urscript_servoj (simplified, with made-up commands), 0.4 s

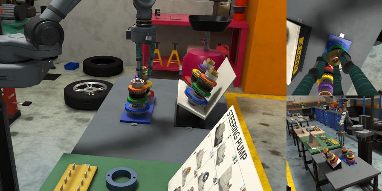R joints 33 -63 35 94 -16 59 -125, 535 114 179, 1 0 -100, -64 -77 0, 35. Torso joints 823. Base. Camera 438 -1122 583, 7 92 -38, 100 -7 2
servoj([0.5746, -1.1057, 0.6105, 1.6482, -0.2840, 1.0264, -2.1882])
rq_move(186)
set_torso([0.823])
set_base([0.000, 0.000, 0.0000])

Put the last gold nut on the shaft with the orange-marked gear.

servoj([0.5161, -1.1451, 0.5946, 1.6539, -0.2878, 1.0483, -2.3609])
rq_move(203)
